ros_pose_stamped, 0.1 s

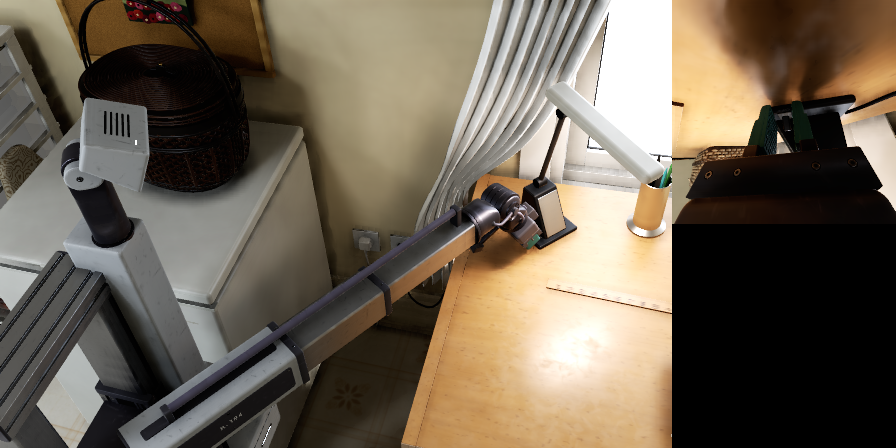R 553 740 788, 31 35 -89, -74 67 1, 22. Base. Camera 652 -482 2084, -30 64 -71, 94 31 -12
pose: {position: {x: 0.5528, y: 0.7397, z: 0.7880}, orientation: {x: -0.393, y: 0.888, z: 0.100, w: 0.217}}
gripper: {position: 0.0216}
base: {forward: 0.0000, left: 0.0000, turn_left: 0.000}

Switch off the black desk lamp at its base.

pose: {position: {x: 0.5600, y: 0.7473, z: 0.7870}, orientation: {x: -0.395, y: 0.889, z: 0.097, w: 0.212}}
base: {forward: -0.0001, left: 0.0000, turn_left: 0.000}
